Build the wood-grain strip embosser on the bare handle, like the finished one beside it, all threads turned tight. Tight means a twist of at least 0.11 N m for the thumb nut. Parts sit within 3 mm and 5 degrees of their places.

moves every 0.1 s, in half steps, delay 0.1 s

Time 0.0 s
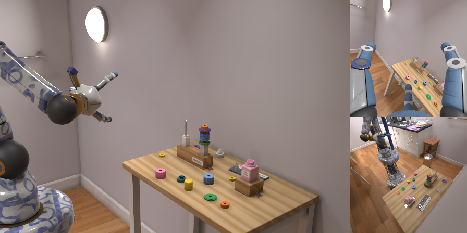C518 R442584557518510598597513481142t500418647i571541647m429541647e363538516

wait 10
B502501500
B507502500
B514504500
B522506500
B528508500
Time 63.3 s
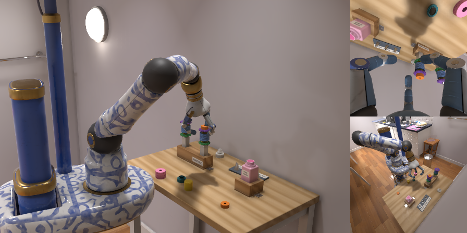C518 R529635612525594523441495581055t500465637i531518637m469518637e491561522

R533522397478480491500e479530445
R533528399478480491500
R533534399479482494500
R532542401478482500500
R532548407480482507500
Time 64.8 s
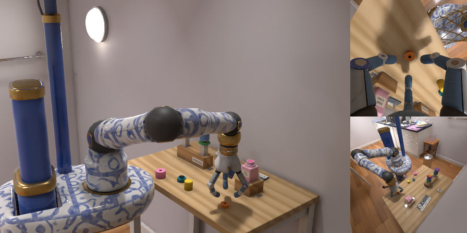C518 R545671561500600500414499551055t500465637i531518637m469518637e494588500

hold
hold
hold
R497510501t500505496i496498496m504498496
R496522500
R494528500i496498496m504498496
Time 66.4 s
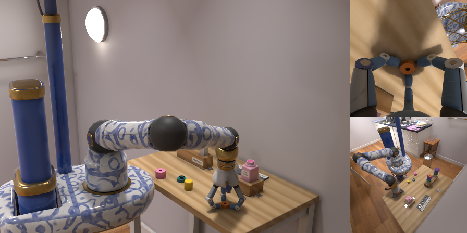C518 R543684561500600500414500551041t500471633i525514632m475514633e497594500

hold
Rt500504500i498499500m503499500
Rt500506500i496498500m505498500
Ri496498500
Rt500504500i496498500m504497500
Rt500503500i496498500m504497500
Rt500503500i496498500m504497500
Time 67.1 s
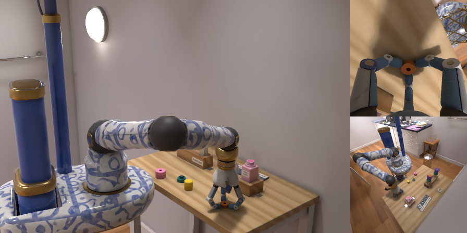C518 R543684561500600500414500551031t500477633i521512632m480512633e497594500

Rt500503500i496498500m505497500
Rt500500499i498499499m502499499
Rt500502497i495497496m505497496
Rt500505496i492495494m508495494
R500498500i492496495m509495494
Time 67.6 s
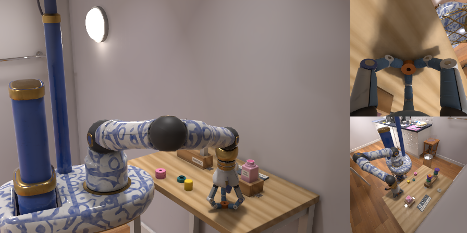C518 R543684561500600500414500551025t500479632i518510632m483510632e497594500

R500488500m508496495
R500472500
R499452502500496496500
R497434507501492492500e475466497
R492420516499486485500e468460494
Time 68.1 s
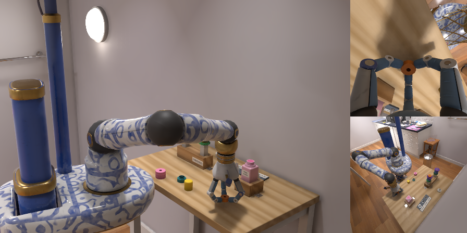C518 R543676561502600500413502550024t500479632i518510631m483509632e495591500

R488414525500478478500
R486420535499474474500
R483428543500474472500
R482436553499472476500e481470505
R479440560499470480500
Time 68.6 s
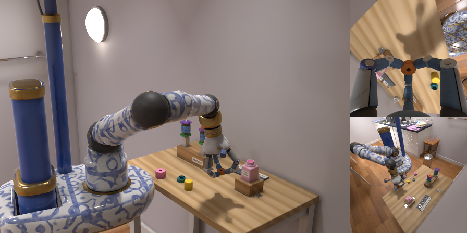C518 R540655570524597502407522531024t500479632i518510631m483509632e486579500

R480446569500466489500
R478450575499462497500
R476458579498462499500
R476464579496464499500e539492539
R476470579496462499500
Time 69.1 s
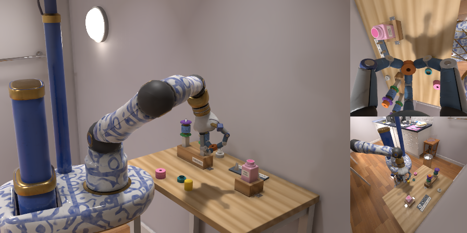C518 R535642590529595509404529499024t500479632i518510631m483509632e489573506

R477472581498462499500
R475476581498462499500
R475480581496462499500
R475482582497462497500
R476484585499462497500
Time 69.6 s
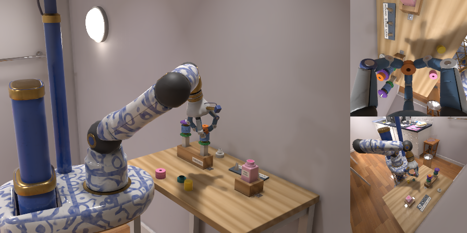C518 R528635612526595515411530464024t500479632i518510631m483509632e500570520

R473486586499462497500e539504565
R474488589498464499500e539504571
R474488589494466504500e536504585
R476490585488468508500e534506597
R478492584484470513500
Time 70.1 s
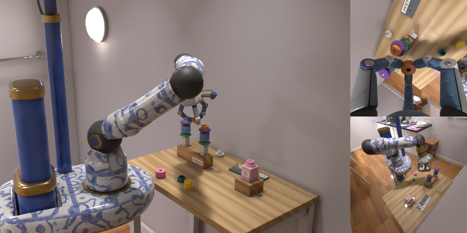C518 R521631636519596518428526436024t500479632i518510631m483509632e510570540

R478494584481474516500
R477496581479476515500
R478498579482480514500
R480498569485484511500i493496496m507495496e500524599
R483500556491488507500
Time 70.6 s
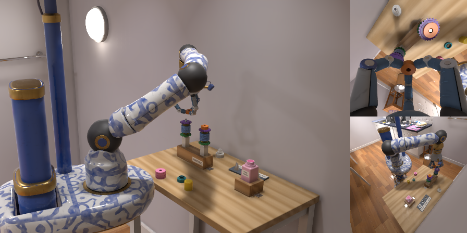C518 R515630657502600503443504418024t500479632i518510631m483509632e514573571

R489500539
R493498523
R495498513
R496500509
R500500506500500500500
